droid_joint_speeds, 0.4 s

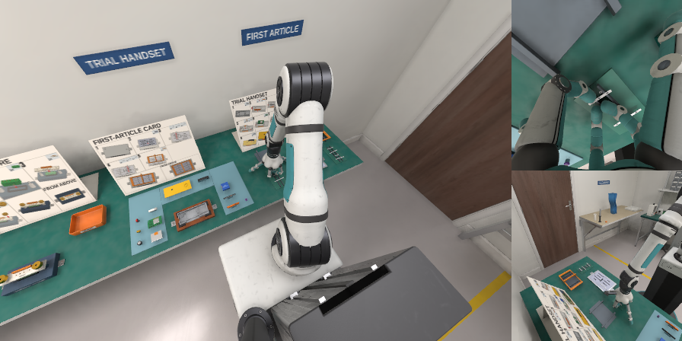R joints 20 36 119 -4 26 169, 479 -156 12, -1 -3 -100, -99 10 1, 13, tips 0 -16 133, 113 -37 129, 8 12 133, -8 11 132, -113 -37 129. Torso joints 681. Base. Camera 8 156 816, 52 -24 -82, -41 -91 0

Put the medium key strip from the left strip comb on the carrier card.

[0.00, 0.01, 0.00, 0.00, 0.00, 0.00, 0.95, 0.000, 0.010, -0.003, 0.000, 0.000, 0.000, -0.005, -0.007, 0.001, 0.005, -0.005, 0.000, 0.000, 0.000, 0.000, 0.000, 0.000, 0.000, 0.000]
